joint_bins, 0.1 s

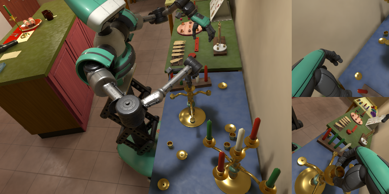R joints 84 49 -84 104 113 -67 -51, 412 -74 286, -1 -1 -100, -17 98 -1, 23, tips 15 27 125, 24 65 125, 6 65 126, -10 40 61, -21 39 56. L joints 63 51 -41 117 63 -89 31, 479 166 399, 0 1 -100, -94 35 0, 73, tips 14 -3 124, 24 -91 126, 6 -91 125, -10 -40 66, -22 -39 59. Torso joints 343. Base. Camera 503 -862 1022, -29 65 -70, 96 20 -22

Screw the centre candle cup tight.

134 136 121 144 100 142 181 23 128 128 128 128 128 128 128 128 128 128 128 128 128 128 127 128 128 128 128 128 128 128 195 128 128 128 128 128 128 128 128 128 128 128 128 128 128 128 127 128 128 128
